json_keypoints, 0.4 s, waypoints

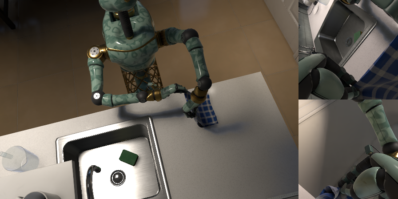R 360 192 1083, 9 81 -58, 6 58 81, 0, tips 10 35 104, 18 39 104, 5 44 106. L 486 196 1083, 23 23 -95, -19 96 18, 0, tips 13 -29 104, 18 -40 105, 3 -37 106. Camera 874 36 2182, -42 -1 -91, 21 97 -11
{"right": {"points": [349.6, 95.1, 1153.5, 359.8, 186.1, 1075.3, 361.1, 197.7, 1091.6], "thumb": [10.2, 35.0, 104.0], "index": [17.6, 39.5, 104.3], "middle": [4.6, 44.1, 105.9]}, "left": {"points": [458.2, 169.0, 1196.5, 484.4, 205.7, 1084.8, 488.3, 186.5, 1081.2], "thumb": [12.9, -28.7, 104.2], "index": [17.9, -40.4, 104.9], "middle": [3.4, -37.5, 105.6]}}

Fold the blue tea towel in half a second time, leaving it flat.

{"right": {"points": [353.3, 32.9, 1095.5, 360.8, 116.6, 1009.3, 361.9, 129.7, 1024.4], "thumb": [17.3, 66.0, 85.4], "index": [15.7, 21.6, 93.3], "middle": [4.2, 31.6, 99.1]}, "left": {"points": [467.9, 97.0, 1130.9, 486.3, 135.3, 1018.2, 489.8, 115.4, 1014.0], "thumb": [17.4, -61.5, 87.2], "index": [14.9, -18.1, 91.8], "middle": [5.1, -27.3, 98.6]}}
